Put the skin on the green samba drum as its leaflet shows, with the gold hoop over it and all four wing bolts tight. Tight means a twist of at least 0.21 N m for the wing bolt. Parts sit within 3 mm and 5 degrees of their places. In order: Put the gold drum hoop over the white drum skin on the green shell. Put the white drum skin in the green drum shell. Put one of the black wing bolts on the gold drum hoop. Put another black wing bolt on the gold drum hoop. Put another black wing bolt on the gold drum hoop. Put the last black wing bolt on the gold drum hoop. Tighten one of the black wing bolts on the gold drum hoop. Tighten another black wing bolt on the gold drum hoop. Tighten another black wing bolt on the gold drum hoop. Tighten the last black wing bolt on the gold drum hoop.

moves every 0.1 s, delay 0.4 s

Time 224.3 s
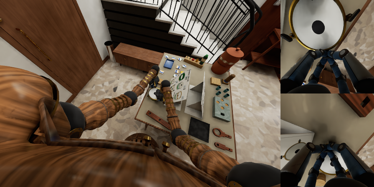C560 R554735369500600500434500575007t500487677i513498679m499513677r486502678e562669264 L536735413500600500429500429008t500514678i512501678m498486678r486499678e480648326

R500498499500548500500 L499498498500549500500
R500498499500548500500 L500498498500548500500
R499498499501549500500i483507490m503486492r517493490 L499498499500548500500
R500498499501549500500 L500498499500548500500i484496490m505516490r517505490
R500498499500549500500 L500497498500548500500
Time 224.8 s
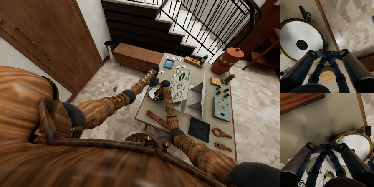C560 R554735369500600500522500597007t500487677i513498679m499513677r486502678e559669264 L536735414500600500401500515008t500514678i512501678m498486678r487499678e477647328

R500498499500549500500 L500497498500548500500
R500499500500549499500i484508490r517492489 L499498498500548500500
R500499499500548499500 L499498498500548500500
R499498499501548500500 L500498499500534500500
R499498499501548500500 L500498499500514499500
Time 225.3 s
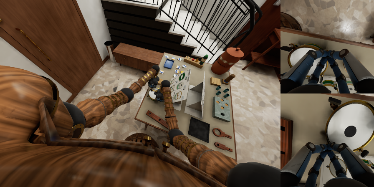C560 R554735369500600500592500540007t500487678i513498679m499513677r486502678e557669264 L536735413500600500453500588008t500514678i512501678m498486678r486499678e474646331

R500498499500534500500 Lt499488493i484495490m506515491r516506490
R500498499500514500500 Lt499490494i488495492m506512493r513506492
Lt499492496i490495494m506510495r511507494
Ri484508490m505486491r517491490
Lt499491495
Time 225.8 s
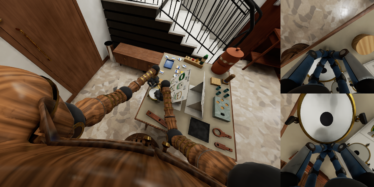C560 R554735369500600500587500450007t500487678i513499679m498513677r486501678e555669264 L536735413500600500519500598008t500514678i512501678m498486678r486499678e472645333

Lt499491495
hold
R500498499 L500497498
L500496498
Rt499510494i484509490r517490489 Lt499491495i489494493m506510494
hold
R500498500
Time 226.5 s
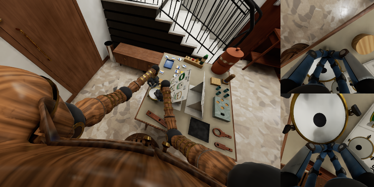C560 R554735369500600500580500440007t500487678i513499678m499513677r486501678e555669264 L536735413500600500518500598009t500515679i512501678m498486679r486500678e471645333

Rt499508495i486507492m504488493r515493491 Lt499492496i490496495m504509496r510504495
Rt500503498i494503497m502495497r506496497 Lt500497498i496498498m502504498r504503498
R500498499501499500500t500499500i501500500m500501500r499500500 L500498498500499501500t500501500i501500500m500499500r499500500
Rt500499500i501500500 L500498498501498501500t500501500
R500498499500499500500t500498500i502500500m501501500r499499500 L500498499501498500500t500501500i502499500m501498500r498500500
R500498499500498500500i502500499m501501499r499499499 L499498499t500502499i502499499m501498499r498501499
